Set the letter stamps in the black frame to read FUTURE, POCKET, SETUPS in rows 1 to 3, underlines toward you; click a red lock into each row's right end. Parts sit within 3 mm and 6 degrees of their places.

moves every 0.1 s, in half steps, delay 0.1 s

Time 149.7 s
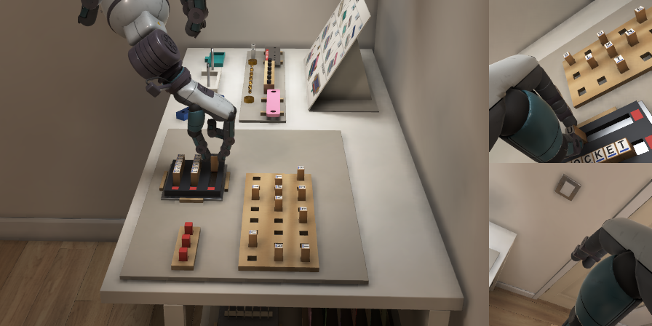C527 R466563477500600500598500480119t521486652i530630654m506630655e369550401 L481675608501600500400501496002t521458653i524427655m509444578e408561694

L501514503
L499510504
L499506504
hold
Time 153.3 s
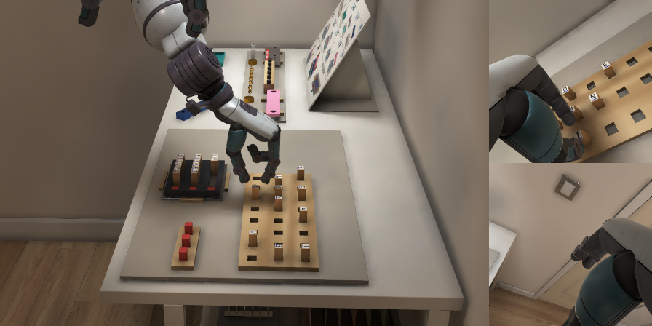C527 R466563477500600500598500480119t521486652i530630654m506630655e369550401 L504674580500600500400500499009t521463653i523421655m509446593e430562668

hold
L500514500500502500500
L501526498
L500532500
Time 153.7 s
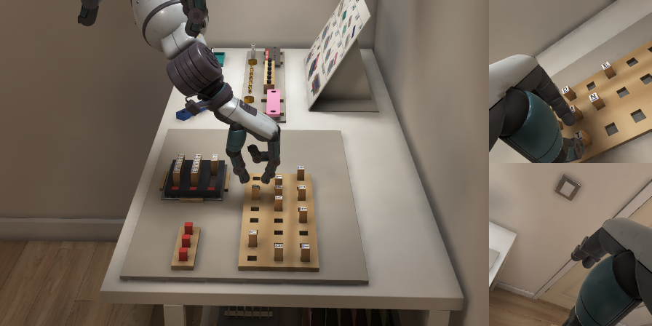C527 R466563477500600500598500480119t521486652i530630654m506630655e369550401 L503674580500600500400500500009t521463653i523421655m508446593e430563668

L500524500
L500514500
hold
hold
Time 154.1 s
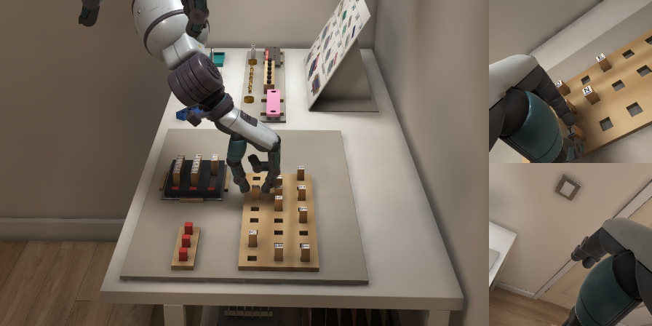C527 R466563477500600500598500480119t521486652i530630654m506630655e369550401 L504679580500600500400500500009t521463653i523421655m508446593e430566667

Lt500499500i500503500
Lt500495500i500506500
hold
Lt500496500i501506500
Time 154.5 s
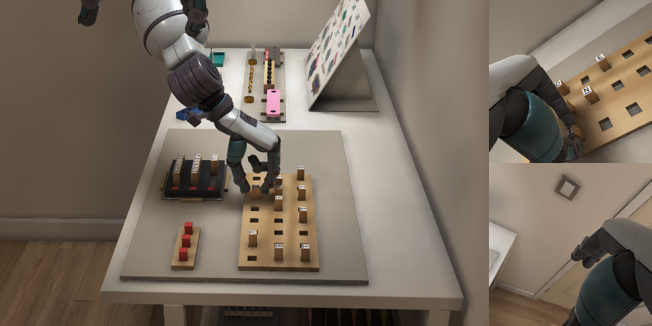C527 R466563477500600500598500480119t521486652i530630654m506630655e369550401 L504679580500600500400500500006t521461653i523423655m508446593e430566667

Lt500499500
Lt501497499i501504498m500500499
Lt501493498i501507497m500500496
Lt501490497i501509497
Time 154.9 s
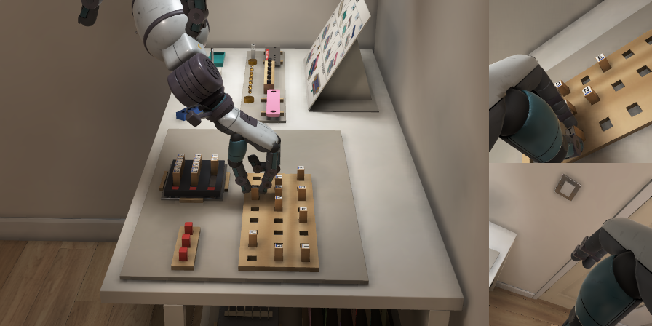C527 R466563477500600500598500480119t521486652i530630654m506630655e369550401 L504679580500600500400500500002t521459653i524427655m508446592e430566667

L500498500m500500496
L500486500m500500496e501486503
L499468502m500500496e498478506
L497446505m500500496e493468517
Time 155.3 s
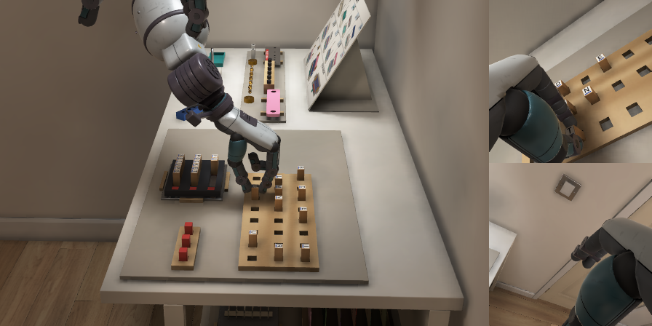C527 R466563477500600500598500480119t521486652i530630654m506630655e369551401 L503678580500600500400500500001t521458653i524428655m508445587e430564668

L488434514500498500500e486464529
L467450536500496500500t501492498m500500496e471472548
L446472560500494500500e455482564
L431492579499492502500m500500496e442492577
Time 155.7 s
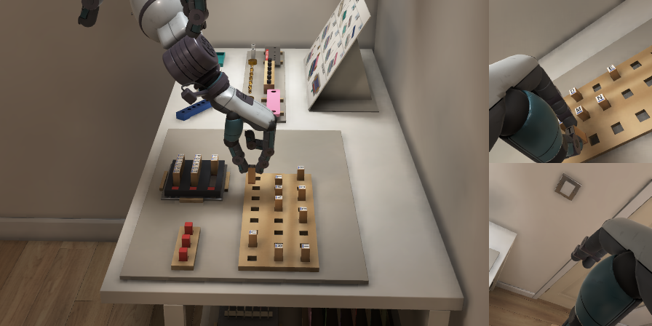C527 R466563476500600500598500480119t521486652i530630654m506630655e369550401 L499667585501600500400501499001t521458653i524428655m508445582e424558677

L425502585501492503500e437498578
L429512578m500499498e440504569
L442522562502496501500e450506553
L462534540e471512529
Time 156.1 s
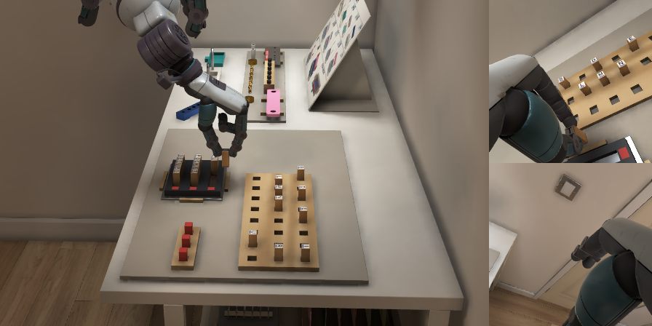C527 R466563477500600500598500480119t521486652i530630654m506630655e369551401 L485667601500600500400500494001t521458653i524428655m509445579e412559691

L481536518e489514509
L493526503
hold
hold
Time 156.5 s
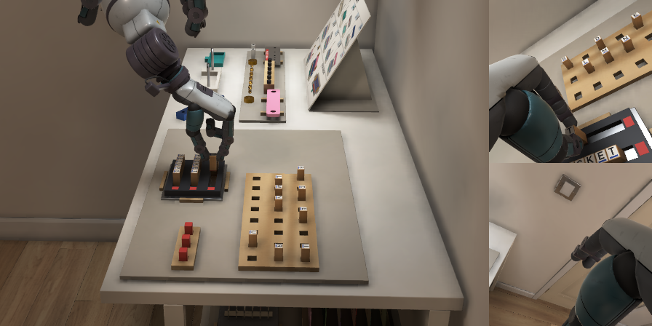C527 R466563477500600500598500480119t521486652i530630654m506630655e369550401 L481674604500600501400500493002t521458653i524428655m509444579e411561692

hold
hold
L502500501500502500500
L503500499500504500500
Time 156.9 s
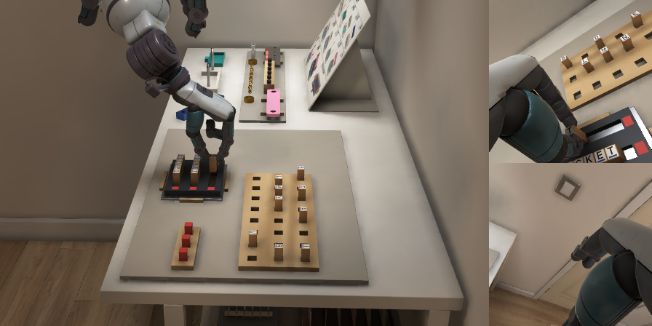C527 R466563477500600500598500480119t521486652i530630654m506630655e369550401 L481673604500600501400500493002t521458653i524428655m509444579e411561692

L503502499
L500506500
L499510502
L499512502
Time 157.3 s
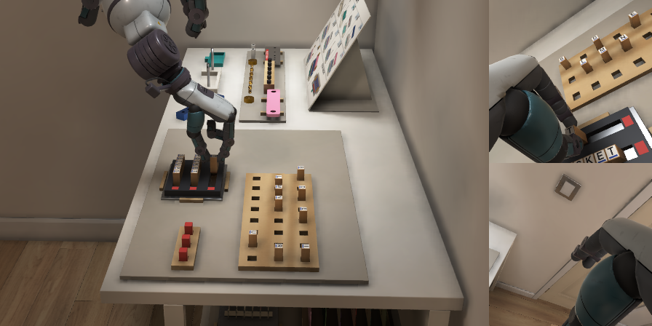C527 R466563477500600500598500480119t521486652i530630654m506630655e369550401 L481674604500600501400500495002t521458653i524428655m509444579e411561692

L501512503
L501514503
L499514504
L499512504
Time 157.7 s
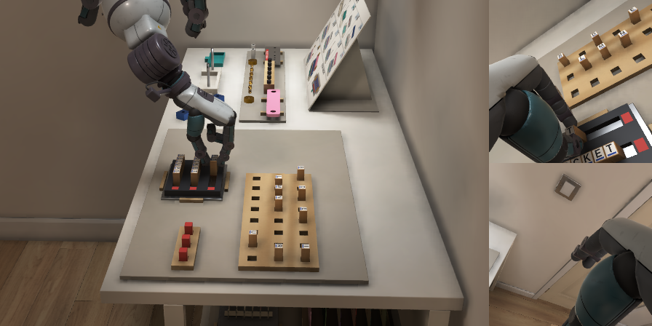C527 R466563477500600500598500480119t521486652i530630654m506630655e369550401 L481677605500600501400500495002t521458653i524428655m509444579e411562691

hold
L501502503
hold
hold
